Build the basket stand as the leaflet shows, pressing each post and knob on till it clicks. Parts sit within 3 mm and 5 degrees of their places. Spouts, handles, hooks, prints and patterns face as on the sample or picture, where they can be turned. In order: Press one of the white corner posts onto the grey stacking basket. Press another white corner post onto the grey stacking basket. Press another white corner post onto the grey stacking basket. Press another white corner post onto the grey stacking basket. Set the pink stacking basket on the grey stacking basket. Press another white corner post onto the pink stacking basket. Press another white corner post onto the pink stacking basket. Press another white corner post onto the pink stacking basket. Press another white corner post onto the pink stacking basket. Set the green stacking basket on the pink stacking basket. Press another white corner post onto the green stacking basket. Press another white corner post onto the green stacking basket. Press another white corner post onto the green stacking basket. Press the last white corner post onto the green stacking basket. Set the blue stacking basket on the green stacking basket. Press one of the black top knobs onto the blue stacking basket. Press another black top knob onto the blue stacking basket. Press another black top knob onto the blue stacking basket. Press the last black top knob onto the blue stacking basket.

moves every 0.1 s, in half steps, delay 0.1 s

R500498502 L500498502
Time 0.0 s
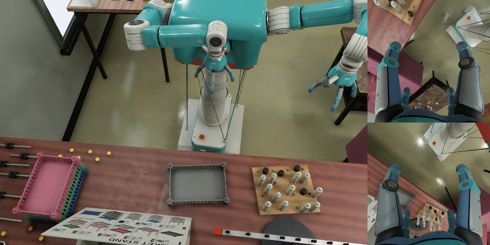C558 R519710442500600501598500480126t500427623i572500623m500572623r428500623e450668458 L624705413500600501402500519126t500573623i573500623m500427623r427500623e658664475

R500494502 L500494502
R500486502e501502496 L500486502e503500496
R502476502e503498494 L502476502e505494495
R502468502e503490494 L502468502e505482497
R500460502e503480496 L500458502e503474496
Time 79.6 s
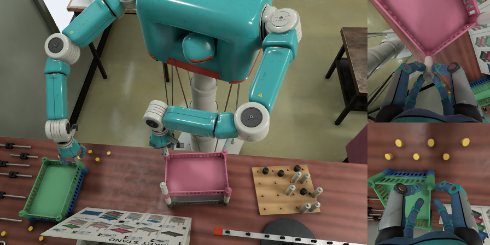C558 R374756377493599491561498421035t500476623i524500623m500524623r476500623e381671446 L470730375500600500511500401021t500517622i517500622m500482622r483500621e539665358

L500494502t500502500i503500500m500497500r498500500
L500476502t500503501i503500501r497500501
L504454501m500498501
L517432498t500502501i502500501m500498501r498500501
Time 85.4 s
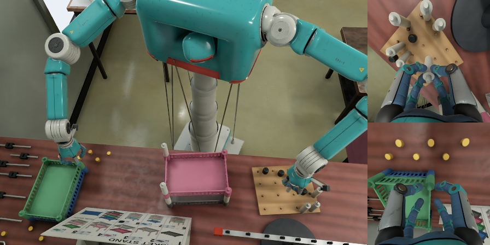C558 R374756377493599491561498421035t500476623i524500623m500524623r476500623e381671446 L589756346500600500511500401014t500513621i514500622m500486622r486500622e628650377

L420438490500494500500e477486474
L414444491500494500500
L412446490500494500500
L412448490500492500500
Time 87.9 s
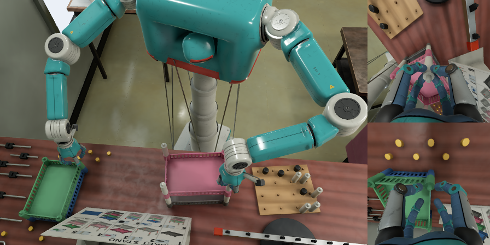C558 R374756377493599492561498421035t500476623i524500623m500524623r476500623e381671446 L527727338500600500526500403014t500513621i514500622m500486622r486500622e595653355

L500514502
L500516500
L502518500
L502518502
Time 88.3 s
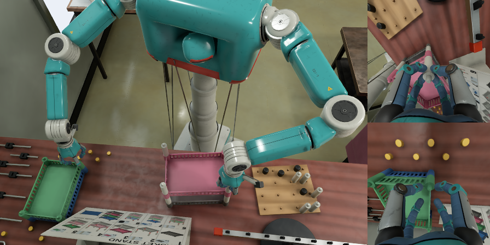C558 R374756377493599491561498421035t500476623i524500623m500524623r476500623e381671446 L527730337500600500526500403013t500513621i514500621m500486622r486500622e594655355

L503526503
L502524502
hold
L502524502502500498500
hold
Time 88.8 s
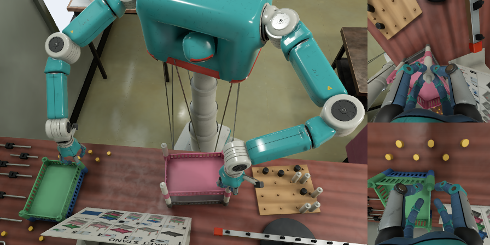C558 R374756377493599491561497421035t500476623i524500623m500524623r476500623e381671446 L527731337500600499526499403013t500513621i514500621m500486621r487500621e594655355

L502520502
L502506502
L502492502
L500490502
L500490502
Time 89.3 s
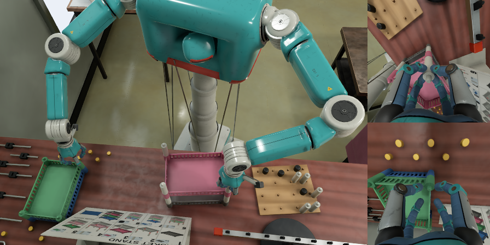C558 R374756377493599492561498421035t500476623i524500623m500524623r476500623e381671446 L527730337500600500526500403013t500513621i514500621m500486622r486500621e594655355

hold
hold
Lt500470476i460500461m500540461r540500461
L502500502t500484490i477500485m500524485r524500485
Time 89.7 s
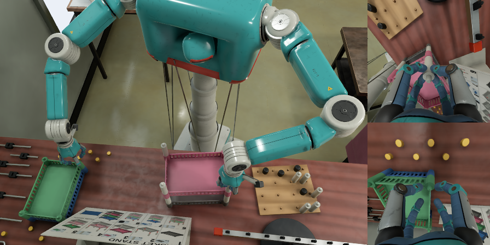C558 R374756377493599491561498421035t500476623i524500623m500524623r476500623e381671446 L527730338500600500526500403013t500513621i514500621m500486622r486500621e594655355

L502502502t500501500i499500500m500501500r501500500
L502502502t500501500i501500500m500499500r499500500
Lt500502500i502500500m500498500r498500500
Lt500503499i502500499m500497499r497500499
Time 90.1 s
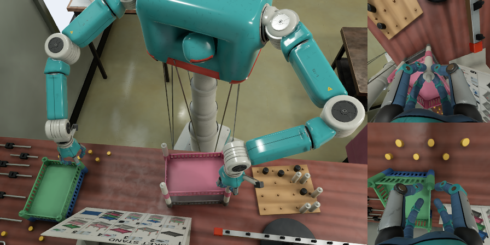C558 R374756377493599491561498421035t500476623i524500623m500524623r476500623e381671446 L527730338500600500526500403018t500516622i516500622m500484623r484500623e594655355

Li503500499
Lt500502500m500498500
Li502500500m500498500r498500500
L502494502t500502501i503500501m500497501r497500501
L502476502t500503501m500497501r497500501
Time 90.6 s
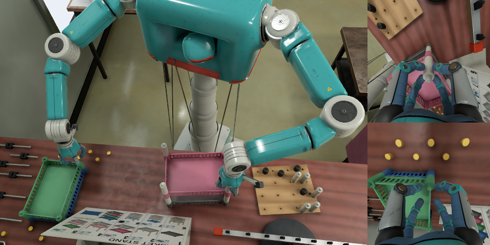C558 R374756377493599491561498421035t500476623i524500623m500524623r476500623e381671446 L527730338500600500526500403024t500519622i519500621m500481622r481500622e594655355

L502454502t500503501i503500501m500497501r497500501
L511434505500498500500i502500501
L528430511500496500500
L558460517500492500500
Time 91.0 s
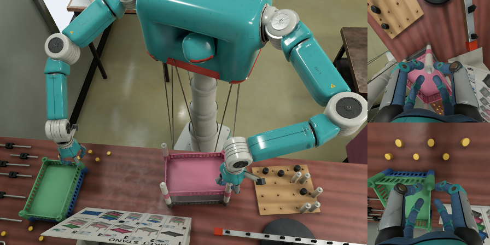C558 R374756377493599492561498421035t500476623i524500623m500524623r476500623e381671446 L528724338500600500526500403029t500522623i521500622m500478623r479500623e596651355

L581500525500490500500e571474533
L592532529500488500500
L590544529500488500500
L588550528500490500500
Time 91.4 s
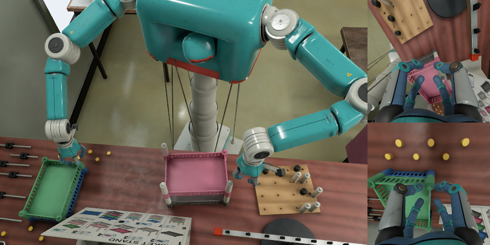C558 R374756377493599491561498421035t500476623i524500623m500524623r476500623e381671446 L541719342500600500532500405030t500522623i522500623m500478623r478500623e610645361

L586550526500490500500
L586548526500488500500
L588548526500488500500
L588548528500488500500
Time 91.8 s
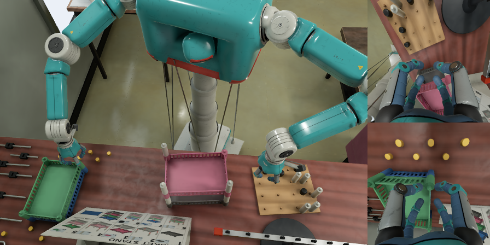C558 R374756377493599492561498421035t500476623i524500623m500524623r476500623e381671446 L562732348500600500541500409030t500522623i522500623m500478623r478500623e622645371

L586550528500488500500
L586550526500488500500
L586550526500490500500
L586550526500490500500
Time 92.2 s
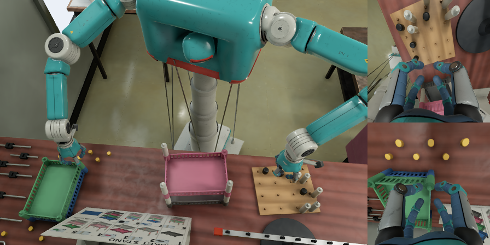C558 R374756377493599491561498421035t500476623i524500623m500524623r476500623e381671446 L581743354500600500549500413030t500522623i522500623m500478623r478500623e630643379

L583550525500488500500
L565550521
L544546514500496500500
L523530507
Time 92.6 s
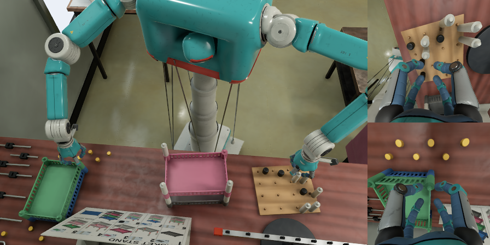C558 R374756377493599491561498421035t500476623i524500623m500524623r476500623e381671446 L598754359500600500555500417030t500522623i522500623m500478623r478500623e634643384

L508514502
L500504500
hold
hold
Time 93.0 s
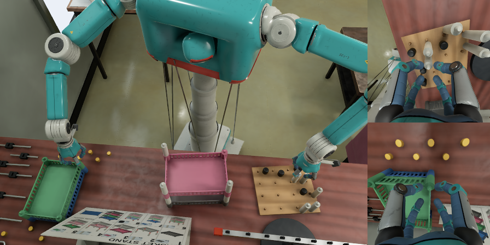C558 R374756377493599491561498421035t500476623i524500623m500524623r476500623e381671446 L601759359500600500556500417030t500522623i522500623m500478623r478500623e634646384

L500514502e494508490
L500532502
L498540500
L500538502
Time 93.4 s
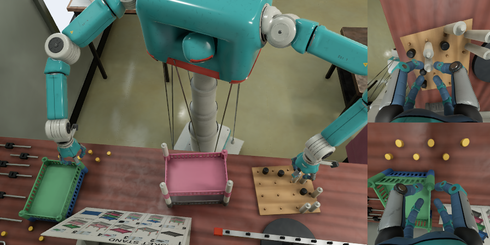C558 R374756377493599491561498421035t500476623i524500623m500524623r476500623e381671446 L600762359500600500556500417030t500522623i522500623m500478623r478500623e633648382

L500522500
hold
hold
hold
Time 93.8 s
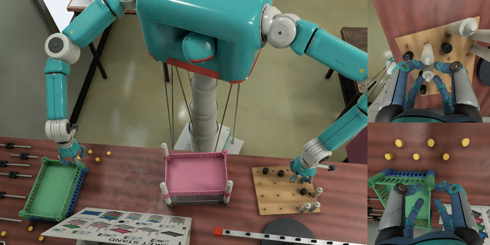C558 R374756377493599491561498421035t500476623i524500623m500524623r476500623e381671446 L600768359500600500556500417030t500522623i522500623m500478623r478500623e632653381

L502498502t500493500i492500500m500508500r507500500
Lt500495499i495500498m500505498r504500498
Lt500485493i478500489m500522489r522500489
Lt500496501i496500501m500504501r503500501
Lt500498499i496500499m500504499r503500499
